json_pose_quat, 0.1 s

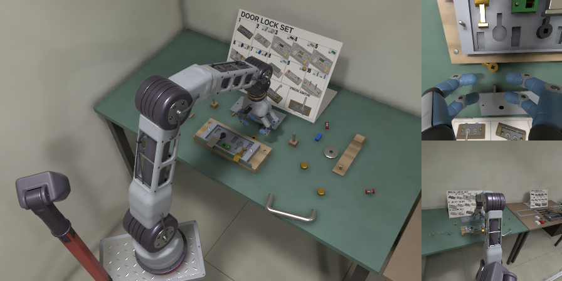R 621 -404 63, 0 0 -100, 74 68 0, 44, tips 18 -30 131, 18 30 131, -18 30 131, -18 -30 131. Base. Camera -294 -185 1143, 64 -3 -77, -17 -98 -10
{"arm": {"position": [0.621, -0.404, 0.063], "rotation": [0.002, -0.402, -0.916, 0.000], "gripper": 0.044, "thumb": [0.018, -0.030, 0.131], "index": [0.018, 0.030, 0.131], "middle": [-0.018, 0.030, 0.131], "ring": [-0.018, -0.030, 0.131]}, "base": [0.000, 0.000, 0.000]}

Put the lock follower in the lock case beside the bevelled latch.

{"arm": {"position": [0.621, -0.405, 0.048], "rotation": [0.003, -0.400, -0.916, 0.000]}}
